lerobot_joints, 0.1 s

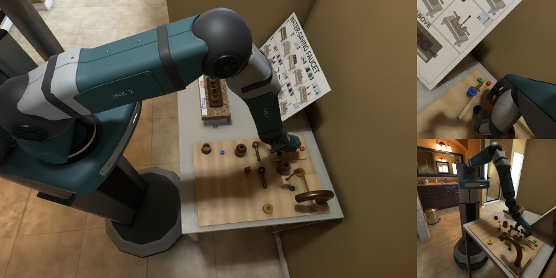R joints -24 67 89 -13 0, 616 266 39, 0 0 -100, 91 41 0, 16, tips 17 25 107, 17 69 108, 6 43 75. Torso joints 818. Base. Camera 408 -139 772, -10 46 -88, 97 26 2
{"j1.pos": -24.1, "j2.pos": 67.2, "j3.pos": 89.3, "j4.pos": -13.3, "j5.pos": -0.2, "grip.pos": 17, "thumb_x.pos": 17.4, "thumb_y.pos": 24.9, "thumb_z.pos": 106.7, "index_x.pos": 17.0, "index_y.pos": 68.8, "index_z.pos": 107.9, "middle_x.pos": 6.4, "middle_y.pos": 43.2, "middle_z.pos": 74.6, "t1.pos": 817.8, "forward.pos": 0.0, "left.pos": 0.0, "turn_left.pos": 0.0}

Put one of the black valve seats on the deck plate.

{"j1.pos": -24.1, "j2.pos": 69.3, "j3.pos": 88.0, "j4.pos": -14.4, "j5.pos": -0.3, "grip.pos": 17, "thumb_x.pos": 17.4, "thumb_y.pos": 24.4, "thumb_z.pos": 106.5, "index_x.pos": 17.2, "index_y.pos": 68.1, "index_z.pos": 107.5, "middle_x.pos": 6.4, "middle_y.pos": 43.2, "middle_z.pos": 74.7, "t1.pos": 817.9, "forward.pos": 0.1, "left.pos": 0.0, "turn_left.pos": 0.0}
